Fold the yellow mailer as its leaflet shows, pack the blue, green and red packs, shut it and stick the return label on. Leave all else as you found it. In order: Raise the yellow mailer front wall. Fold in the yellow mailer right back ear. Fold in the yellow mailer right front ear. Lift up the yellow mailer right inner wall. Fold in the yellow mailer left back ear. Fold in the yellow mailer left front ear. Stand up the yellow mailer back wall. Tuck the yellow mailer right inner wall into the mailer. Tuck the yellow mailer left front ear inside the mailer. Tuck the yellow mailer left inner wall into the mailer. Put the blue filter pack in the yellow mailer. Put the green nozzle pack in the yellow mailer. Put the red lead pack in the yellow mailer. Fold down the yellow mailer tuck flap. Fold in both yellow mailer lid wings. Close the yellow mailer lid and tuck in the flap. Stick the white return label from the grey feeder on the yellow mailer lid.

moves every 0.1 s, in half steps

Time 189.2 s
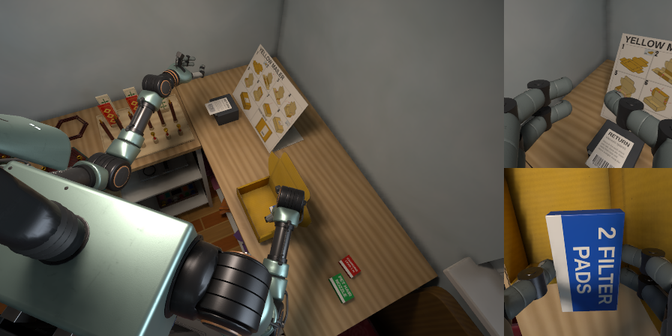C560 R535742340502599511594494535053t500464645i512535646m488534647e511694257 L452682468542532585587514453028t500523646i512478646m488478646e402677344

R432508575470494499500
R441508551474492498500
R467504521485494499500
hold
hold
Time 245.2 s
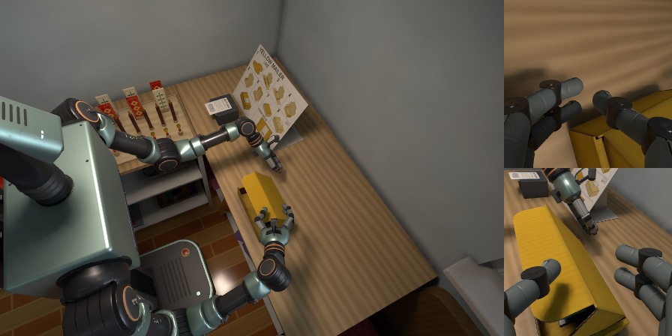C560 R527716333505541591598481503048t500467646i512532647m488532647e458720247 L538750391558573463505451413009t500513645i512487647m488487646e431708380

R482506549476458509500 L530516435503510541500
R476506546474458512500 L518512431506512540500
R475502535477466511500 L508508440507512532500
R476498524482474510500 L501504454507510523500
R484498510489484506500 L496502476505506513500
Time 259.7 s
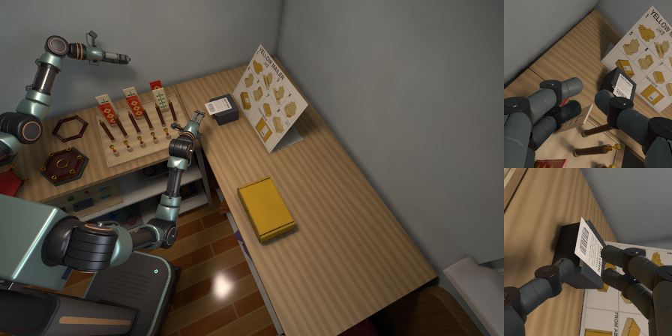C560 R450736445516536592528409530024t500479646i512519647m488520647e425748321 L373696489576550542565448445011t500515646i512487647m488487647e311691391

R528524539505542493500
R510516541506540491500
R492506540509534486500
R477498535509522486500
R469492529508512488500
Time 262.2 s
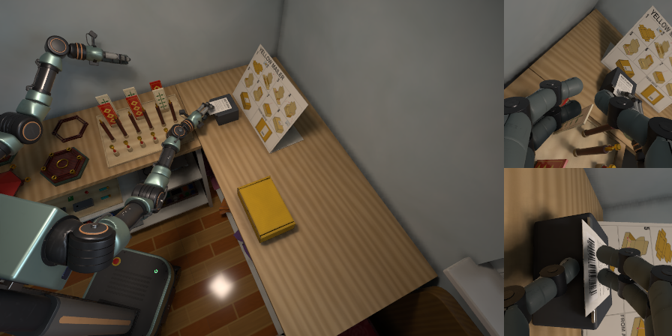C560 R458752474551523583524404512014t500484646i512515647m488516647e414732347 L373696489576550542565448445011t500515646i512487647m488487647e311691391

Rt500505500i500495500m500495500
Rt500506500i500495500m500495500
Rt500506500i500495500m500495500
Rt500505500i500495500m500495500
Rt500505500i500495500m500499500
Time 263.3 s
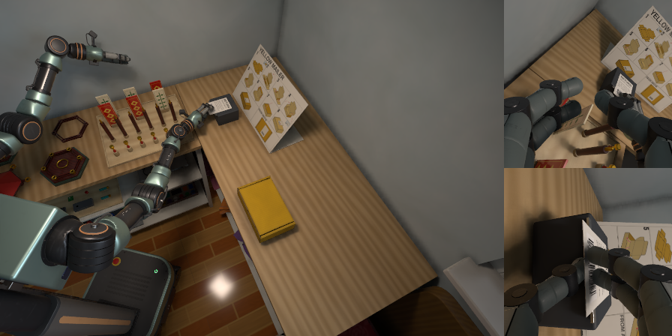C560 R458752474551523583524404512000t500494645i512507646m488510647e414732347 L373696489576550542565448445011t500515646i512487647m488487647e311691391

R499488496
R501466496
R506452499i500494498
R511444502m500496498
R518432507m500497499
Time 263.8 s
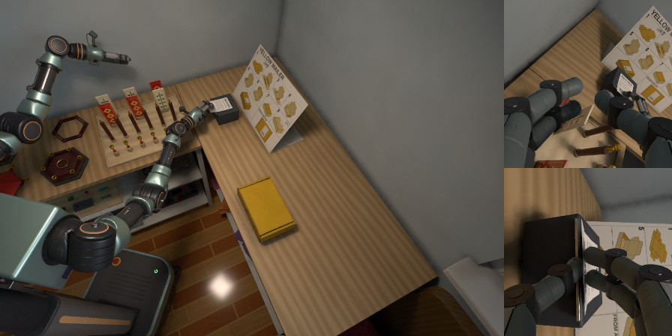C560 R458748474551524582525404513000t500489646i512504645m488504645e415732347 L373696489576550541565448445011t500515646i512487647m488487647e311691391

R520432508t500513494i500498499
R517434505
R519456504t500510496i500496499m500496499
R518460509i500495498m500496498
R513460505
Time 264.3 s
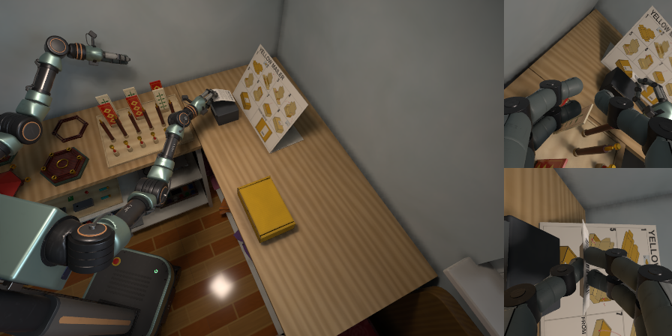C560 R464732477551523583524404511000t500491646i512504645m488505645e419726351 L373696489576550542565448445011t500515646i512487647m488487647e311691391

R506452499
R497444495
R494456493
R495478495
hold
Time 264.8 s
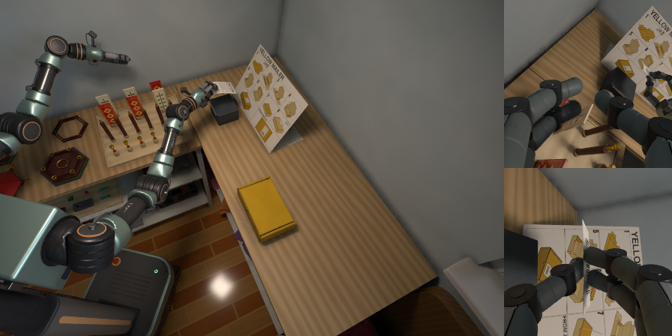C560 R464721477551523583524404512000t500492646i512504645m488505645e419725352 L373696489576550542565448445011t500515646i512487647m488487647e311691391

hold
hold
R486484503503496504500
R473468508504490509500
R457452511504486511500
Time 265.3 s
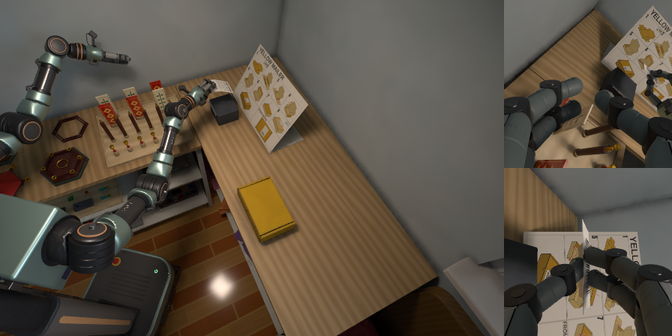C560 R462718479548523585527404511000t500492646i512504645m488505645e419724353 L373696489576550542565448445011t500515646i512487647m488487647e311691391

R446442513507484513500
R442438514507482515500t500508497m500495498
R444438514507482513500
R453448508506484509500
R466464503506488507500
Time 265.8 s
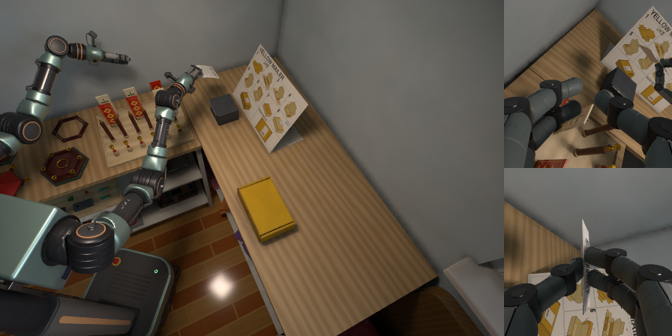C560 R447703483531523592536407511000t500491646i512504645m488505645e416720356 L373696489576550542565448445011t500515646i512487647m488487647e311691391

R482478500
hold
R500498498500498500500
hold
hold
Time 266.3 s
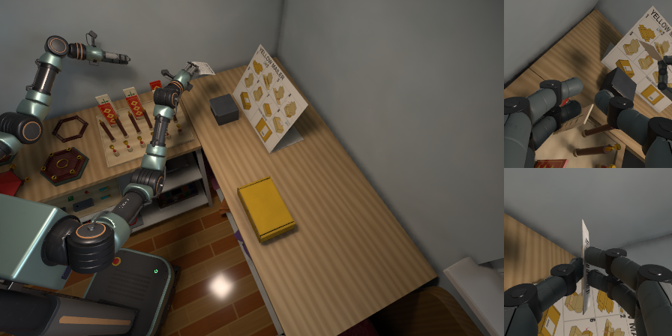C560 R445701483528522594537408511000t500491646i512504645m488505645e416720356 L373696489576550542565448445011t500515646i512487647m488487647e311691391

hold
B500500495
B500501487
B500501477
Rt500507497i500494497m500494497 B501502467
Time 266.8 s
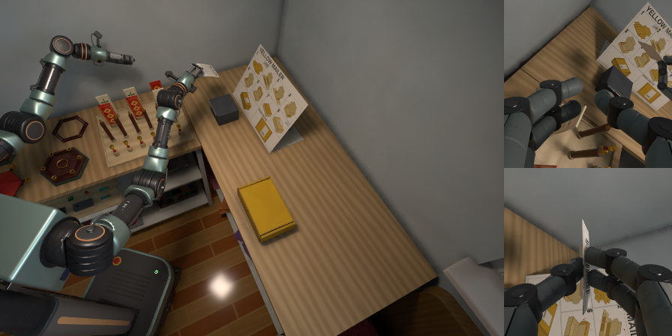C560 R451701480531522592537408509000t500491646i512504645m488505645e418720354 L380696488578550539563448442011t500515646i512487647m488487647e314691392

B501502459
B501503451
B501503443
B501503436
B501503430
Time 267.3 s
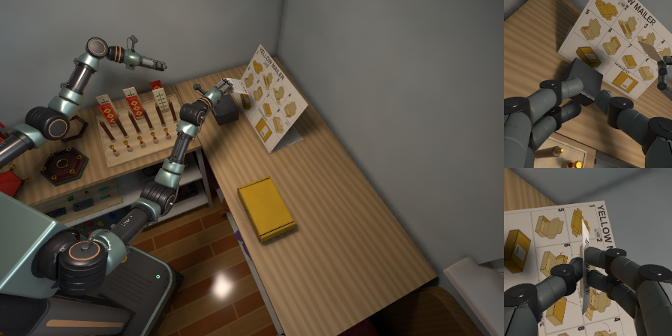C560 R486701457548522585539408502000t500491646i512504645m488505645e429720339 L418696479583550523550448431011t500515646i512487647m488487647e334691397

B501504426
B501504423
B501504421
B502504419
B502504420
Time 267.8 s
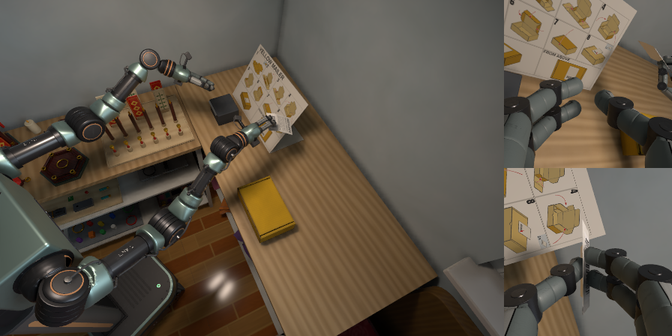C560 R525701414569522569538408492000t500491646i512504645m488505645e439720314 L465696454587550500531448420011t500515646i512487647m488487647e366691396

B501504421
B501504423
B501504426
B501504430
B501503436
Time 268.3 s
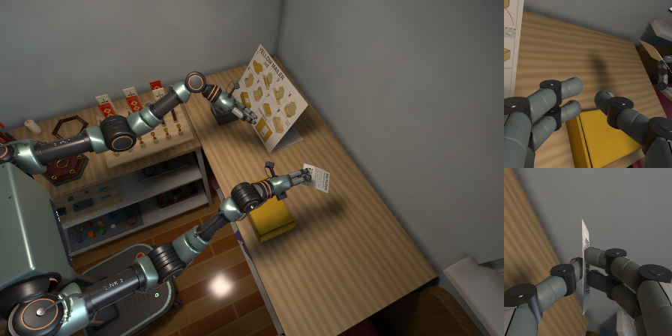C560 R553701358586522546534408481000t500491646i512504645m488505645e442720287 L507696413583550475506448415011t500515646i512487647m488487647e395691387

B501503440
R498498499500502500500 B501503450
B501503457
B501502465
B500501473
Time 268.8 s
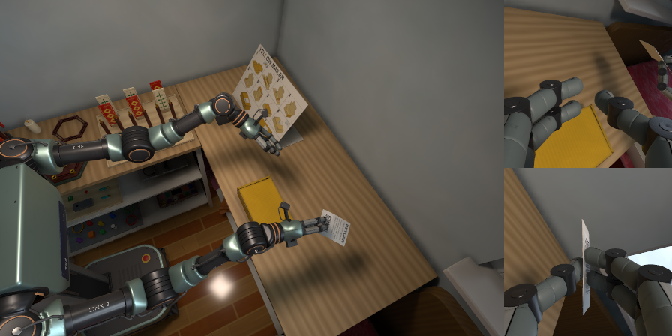C560 R562701315594522527529408474000t500491646i512504645m488505645e440720271 L529696378576550459488448416011t500515646i512487647m488487647e412691377

B500501484
B500500493
hold
hold
hold
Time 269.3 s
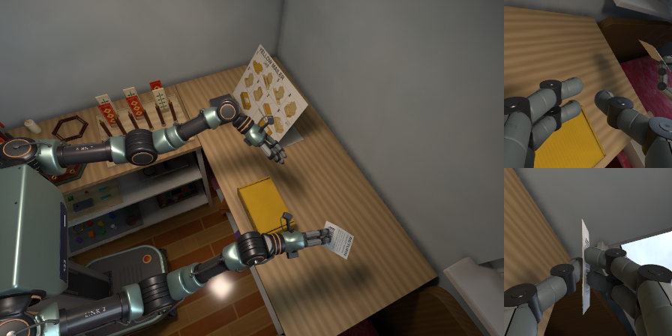C560 R563701308595522524528408473000t500491646i512504645m488505645e439720268 L531696372575550456486448416011t500515646i512487647m488487647e414691375

hold
hold
R496504499e502502501 L496504499e502500501
R496516499e502514501 L496516499e502512501
R498530499e504528501 L496530499e502526501
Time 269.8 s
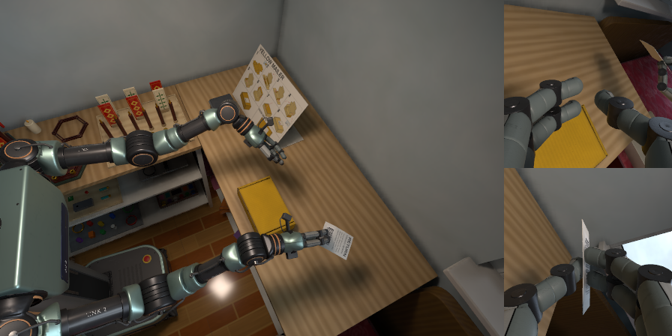C560 R563704308595522524528408473000t500491646i512504645m488505645e439721268 L531699372575550456486448416011t500515646i512487647m488487647e414693375

R500540500e504538499 L496542499e502536501
R498550499e501544498 L496550499e500542500
R496550499e499544497 L496550499e500542500
R496544499e501542498 L494544498e500540500
R498536499e504538499 L494538498e502536501
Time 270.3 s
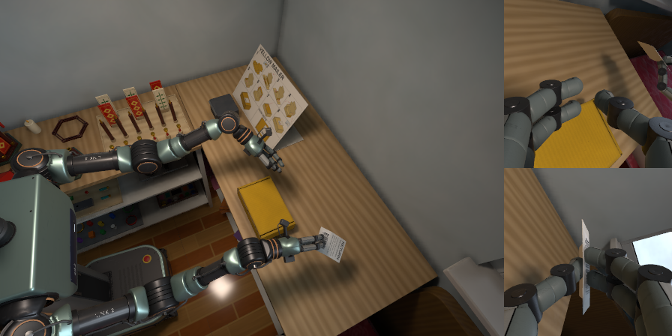C560 R563717308595522524528408473000t500491646i512504645m488505645e438734268 L531712372575550456486448416011t500515646i512487647m488487647e414705375

R498540499e504538499 L496540499e502536501
R498540499e503540499 L496540499e502534501
R498540499e503540499 L496540499e502536501
R496540499e503540499 L496540499e502536501
R496538499e502538501 L496538499e502534501
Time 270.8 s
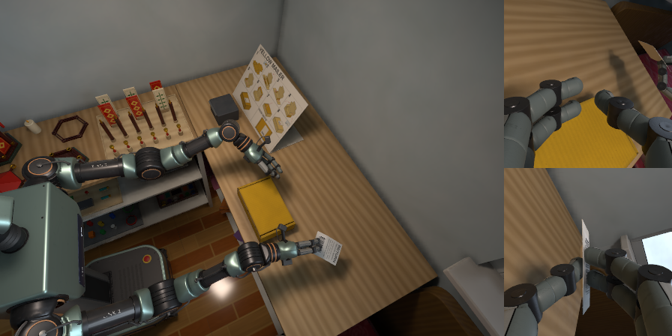C560 R563728308595522524528408473000t500491646i512504645m488505645e439745268 L531723372575550456486448416011t500515646i512487647m488487647e414717375

R496540499e503538499 L496540499e502536501
R498534499e504536499 L496536499e502532501
R498524499e506530500 L496524499e502526501
R498510499e506516500 L496508499
hold
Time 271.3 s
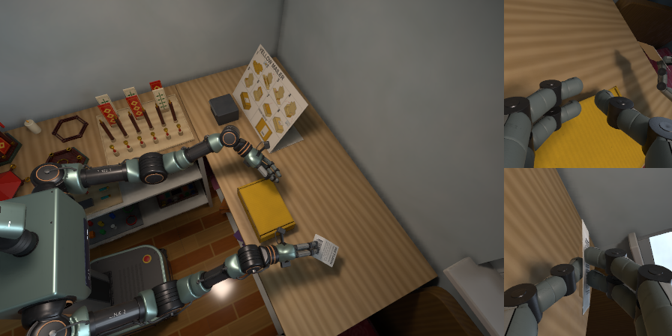C560 R563736308595522524528408473000t500491646i512504645m488505645e439755268 L531731372575550456486448416011t500515646i512487647m488487647e414726375

hold
hold
R498500499
Lt500499500i500501500m500501500
R488486509502492507500 L492500497505506493500
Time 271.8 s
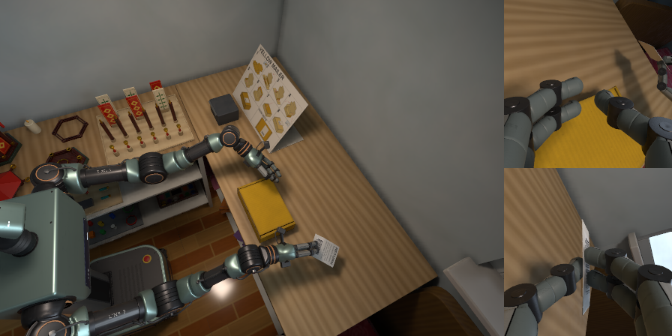C560 R563736308594523524529408473000t500491646i512504645m488505645e439754268 L531731372575550456485448416010t500514646i512488647m488487647e414725375

R475470523505484515500 L489500496511514487500
R456456540506472519500 L484502497517520481500t500499500
R438454557503460520500 L482498496520524473500
R429458562498456516500t500508497i500493497 L480500495520524473500
R424464565495454513500 L480500495520522473500
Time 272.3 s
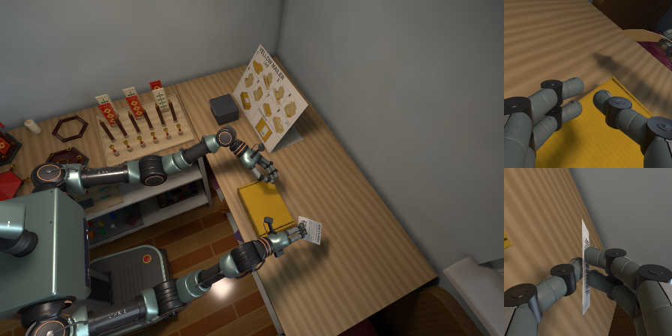C560 R550726321580535549549414482000t500491646i512504645m488505645e441750268 L528731371575543450462466414008t500513646i512488647m488487647e412732377

R422472564491454507500 L480500495520520473500
R419478563490454505500 L480500495520520473500
R417484562489456500500 L479498495520520473500
R416490564488456498500 L477498494520520473500
R428498555491464497500 L480500495516516478500
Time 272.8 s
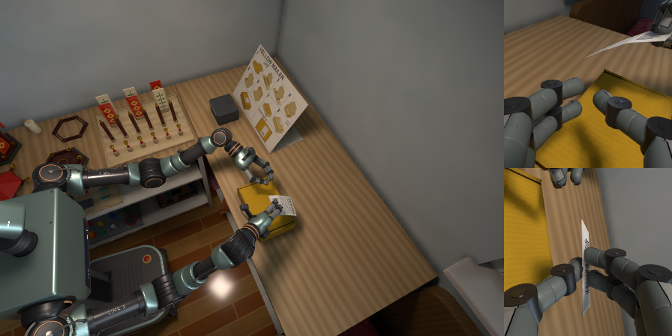C560 R528722339553544573553416512000t500491647i512504645m488505645e441748273 L523731370575534443441494419008t500513646i512488647m488487647e409740378

R445500542493472495500 L484498497512512483500
R467502522495484496500 L491498497508506490500
R487498506498494499500 L495498496
hold
hold
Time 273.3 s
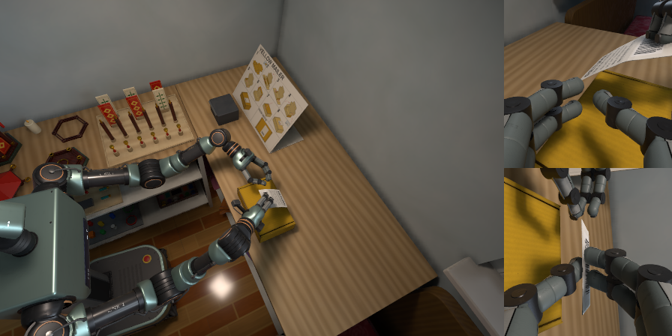C560 R521722345544545577549415522000t500491647i512504645m488505645e439748276 L521731369574531441437504423008t500513646i512488647m488487647e408743379

hold
hold
hold
R499496497 L501496498
hold
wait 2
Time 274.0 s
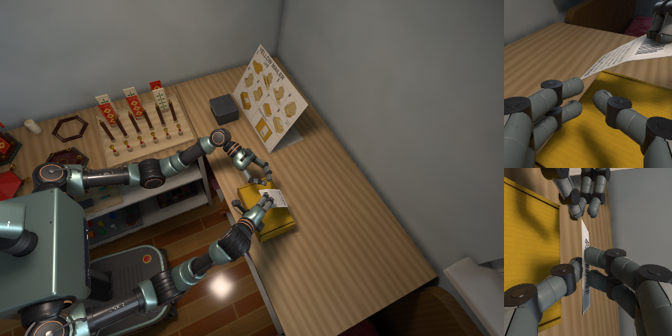C560 R521722345544545577549415522000t500491647i512504645m488505645e439747276 L522731369574531441437504423008t500513646i512488647m488487647e408742378

R495520496500498500500
R494542494500496500500
R494546494
R495540496
R494536498
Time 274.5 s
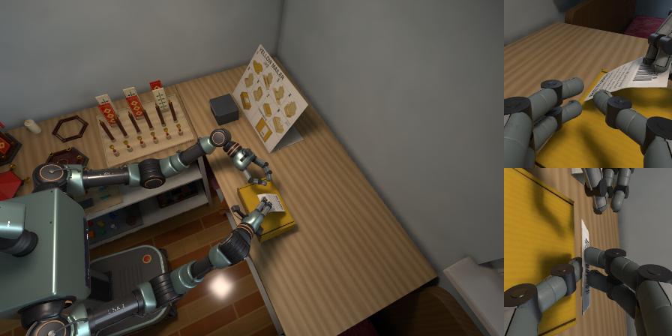C560 R520731344543545578548416523000t500491647i512504645m488505645e436753274 L522731369574531441437504423008t500513646i512488647m488487647e408742378

R494532498
R492534497
R491534497
R487532493
R486534493
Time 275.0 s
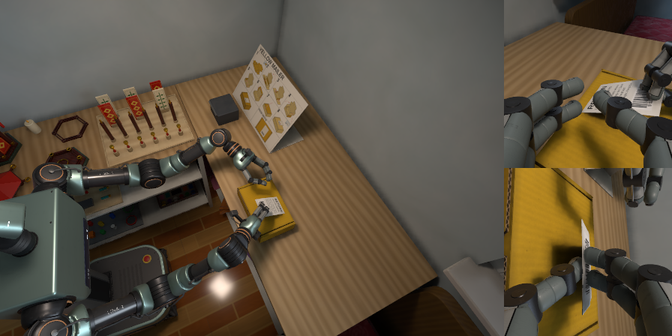C560 R518740343543545578548416523000t500491647i512504645m488505645e432760273 L522731369574531441437504423008t500513646i512488647m488487647e408742379

R484532492
R484530492
R489516494
hold
hold
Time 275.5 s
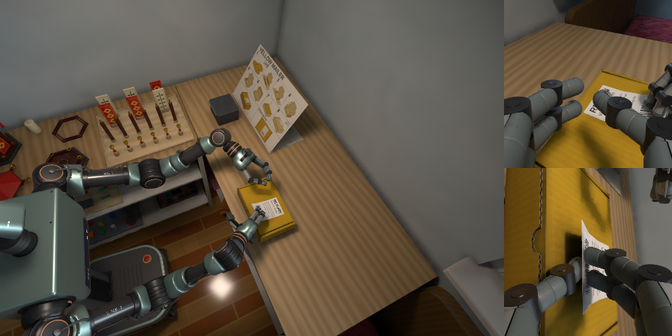C560 R515747342543545578548415523000t500491647i512504645m488505645e428764272 L522731369574531441437504423008t500513646i512488647m488487647e408742379

R500496500t500504498i500497498m500497498 L503510484
R500494500t500499500i500499500m500499500 L509520469
R500494500t500498500i500502500m500502500 L511526463
R500494500t500497500i500503500m500503500 L510526465
R500494500t500496500i500504500m500505500 L512526466
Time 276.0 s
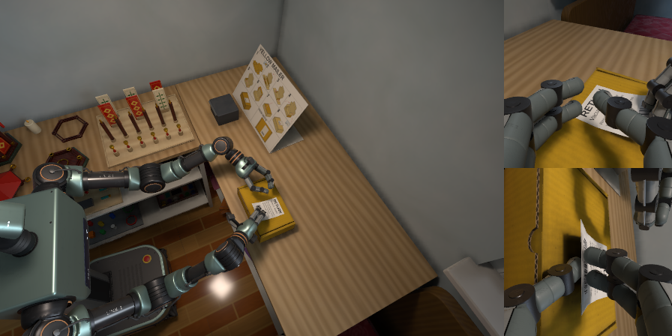C560 R516746342543545578548415523000t500489647i512505645m488506644e429764273 L524737363574531441437504423008t500513646i512488647m488487647e409744374

R500496500t500493500i500507501m500507501 L513524464
Rt500494499i500507501 L511524463
Rm500504502 L509526467
Rt500498498i500504501m500503501 L505532479
Rm500502501 L501536492
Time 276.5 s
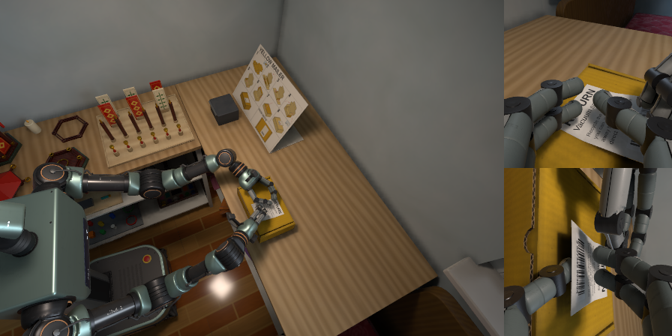C560 R516746342543545578548415523012t500483646i512512646m488513646e429763273 L527744355574531441437504423008t500513646i512488647m488487647e409746369

Rt500500499 L498522499
L498506499
hold
hold
Rt500500501 L496498499
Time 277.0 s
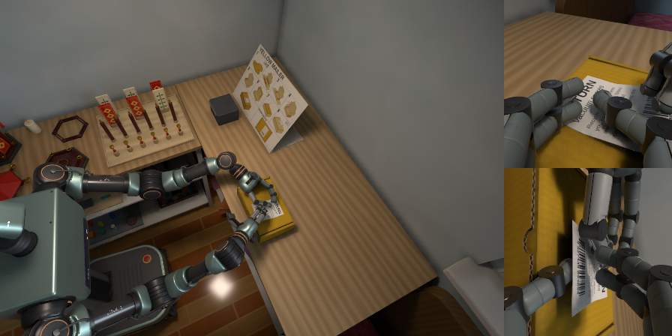C560 R516746342543546578549416523013t500483644i512514646m488514646e429763273 L528748354574531441437504423008t500513646i512488647m488487647e409747369

Rt500501501
L498506499
L498512499
hold
L496506499500500500500
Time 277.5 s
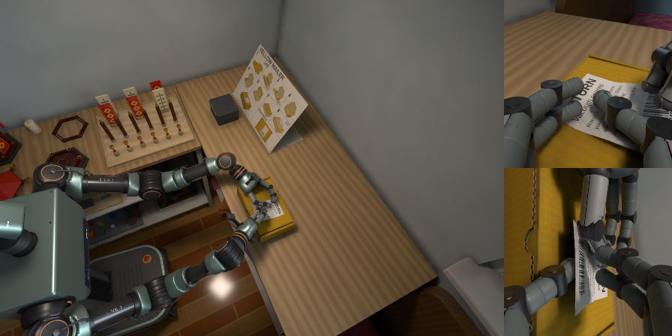C560 R516746342543545578548415523013t500484645i512514646m488514646e429763273 L527749354575531441437504423008t500513646i512488647m488488647e409748368

L498508499
Lm500501500
hold
hold
hold
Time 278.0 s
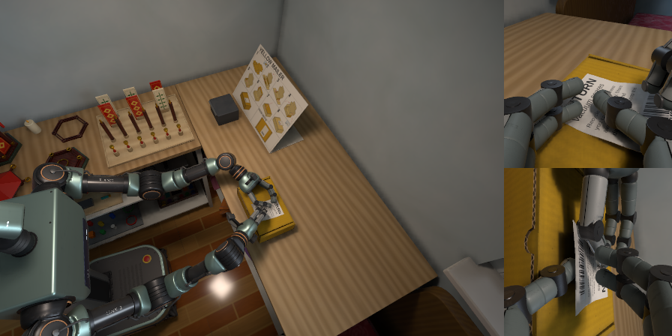C560 R516746342543545578548415523013t500484645i512514646m488514646e429763273 L527749354575530441437505423008t500513646i512488647m488488647e408748368

hold
R496498499
hold
R494498498t500501500
hold
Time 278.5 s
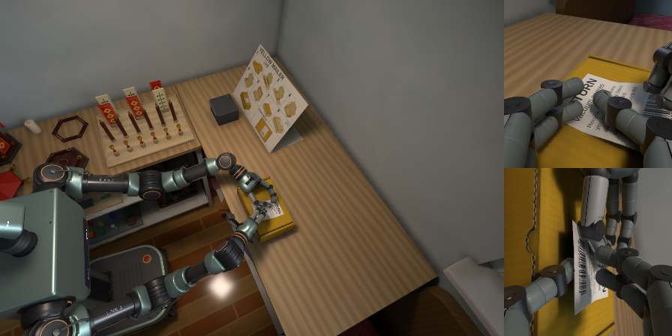C560 R516746342543545578548415523013t500484646i512514646m488514646e429764273 L528749354575530441437505423008t500513646i512488647m488488647e408748369

R495496496 L496508499
R493496495
Lm500499500
R492496497
R492496497
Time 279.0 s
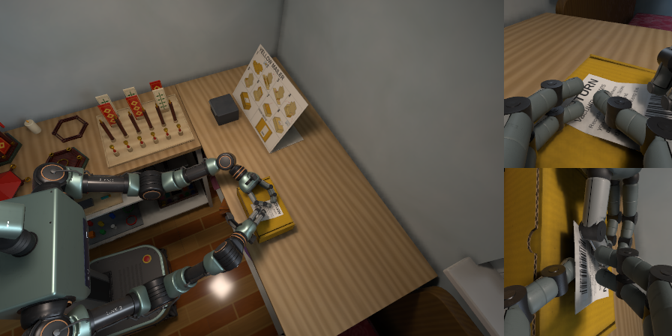C560 R515746341543545578548415523013t500484646i512514646m488514646e428764273 L527749354575530441437505423007t500513646i512488647m488490646e408748368

R491496497 Lm500497501
R487496493t500498499i500503500m500503500
R480496485 Lm500496502
R474494476t500497499i500504500m500504500 Lm500494503
R472496471t500497499i500504500m500504500 Lm500493503
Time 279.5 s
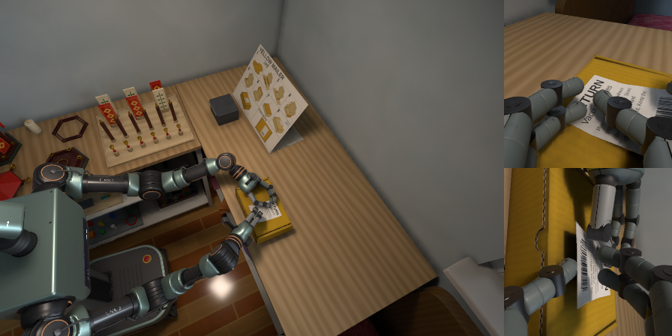C560 R512746339543545578548415523016t500483645i512516646m488516646e426767272 L527749354575530441437505423006t500513646i512488647m488492645e408748368

R474498472t500496500i500505500m500504500 Lm500492503
R480502467496500499500t500496500m500504500 Lm500492503
R485504459491504497500t500496500i500504500m500504500 Lm500491504
R494510449484506492500
R500516445478510490500t500496500i500504500m500504500 Lm500490504
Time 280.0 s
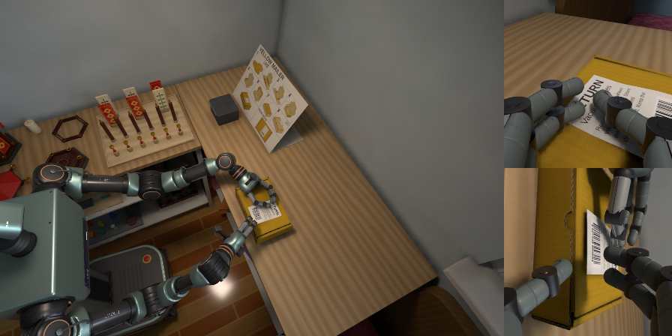C560 R506746330545548575547416525027t500477645i512522646m488522646e423772267 L527749354575530441437505423007t500513646i512488647m488490646e408748368

R507518450474510491500
R512518460474510491500t500497500i500503500m500503500 Lm500491503
R518518479478510490500
R523520495482508491500
R530522512489504496500
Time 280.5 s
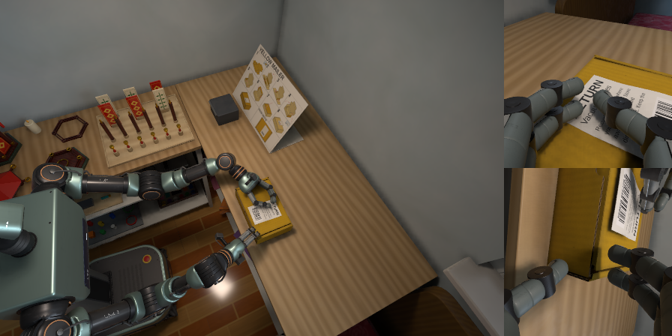C560 R510752319557559558542419541035t500473645i512526646m488526646e421772268 L527749354575530441437505423008t500513646i512488647m488488647e408748368

R533520522 Lm500492502
R522512516
Lm500492502
hold
hold
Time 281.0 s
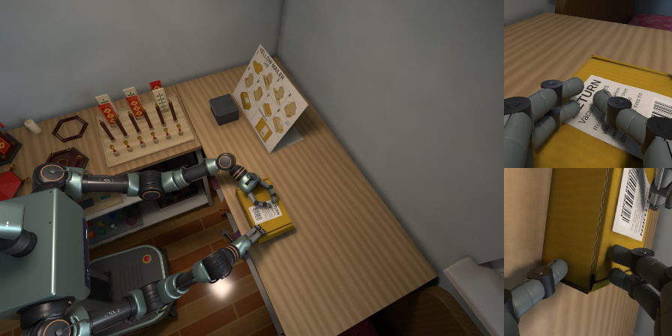C560 R515755322557559557542420542036t500473645i512526646m488526646e423771270 L527749354575530441437505423009t500513646i512488647m488485647e408748368

Rt500500501 Lm500495501
Lm500496501
R499500502
Lm500497501
R501500503 L499508502m500498501
hold
Lm500499501
hold
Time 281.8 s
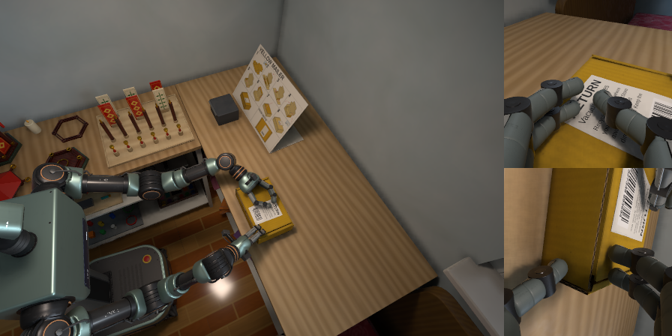C560 R515755322557559557542420542036t500473646i512526646m488526646e423770270 L527749354575530441437505423009t500513646i512488647m488486647e409748368

R500506500 L497510501m500499501
R500516500 Lm500500501
R500520500 Lm500501500
R500518500
hold
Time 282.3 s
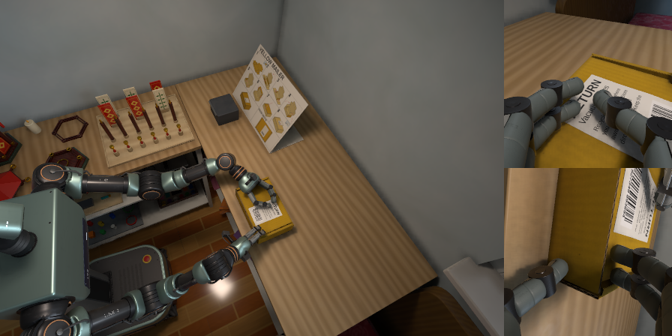C560 R515758322558559557542419542037t500473646i512527646m488527647e421772269 L527749354575530441437505423009t500513646i512488647m488486648e408748369

R502508501t500500499 L498508499m500501499
R501510503i500498500 Lm500502499
Ri500497500m500497500
Ri500499500m500499500 Lm500503499
Rt500504500i500497500m500496500 L500510500
Rt500505499i500496499m500495499 Lm500504499
Lm500504499
